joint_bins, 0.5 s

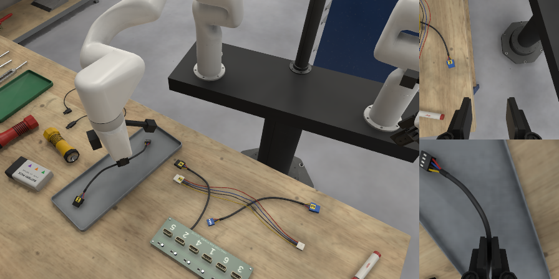R joints 4 26 -5 94 2 60 -140, 645 -331 71, -1 0 -100, 66 75 0, 4. L joints 11 -12 -17 113 20 88 -113, 449 290 257, -11 -41 -91, -97 26 0, 38. Camera 1029 89 785, -58 -25 -78, -39 92 0

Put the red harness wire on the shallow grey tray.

128 132 130 142 128 110 129 41 128 128 128 128 128 128 128 110
